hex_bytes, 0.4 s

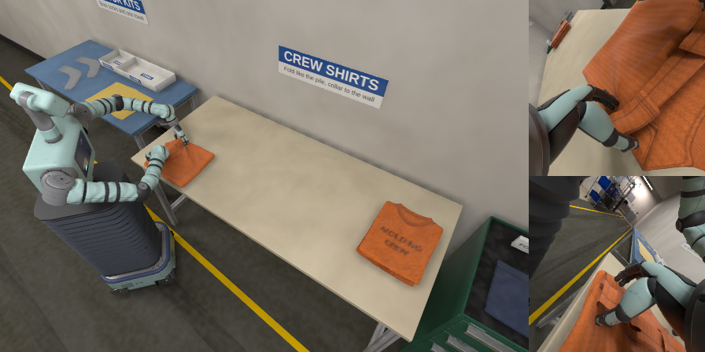R -682 1280 1172, -13 99 11, -75 -17 64, 64, tips 13 1 105, 18 78 106, 4 77 106. L -553 1281 1349, -14 98 10, -79 -17 58, 64, tips 13 -1 104, 18 -78 105, 4 -78 105. Base. Camera 1317, -2 77 64, 100 3 0

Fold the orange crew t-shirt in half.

81792382D8008008003468008008008008008008008008007F6926833800800800342800800800800800800800800800800800800
